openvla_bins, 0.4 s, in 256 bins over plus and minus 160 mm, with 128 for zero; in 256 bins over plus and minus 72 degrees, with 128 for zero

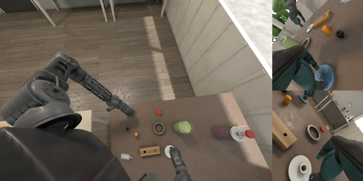R 264 444 735, 28 27 92, -24 -91 34, 27, tips 15 18 124, 15 76 126, 6 43 75, -10 40 66. L -49 182 881, 22 18 96, -76 -58 29, 20, tips 15 -22 124, 15 -71 126, 7 -44 74, -10 -40 66. Base. Head 52 69. Camera 921, 0 -36 -93

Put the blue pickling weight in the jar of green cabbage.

128 128 128 128 128 128 72 128 128 128 128 128 128 128 128 128 128 128 128 128 128 128 128 128 128 23 128 122 128 128 136 128 128 128 128 128 128 128 128 128 128 128 128
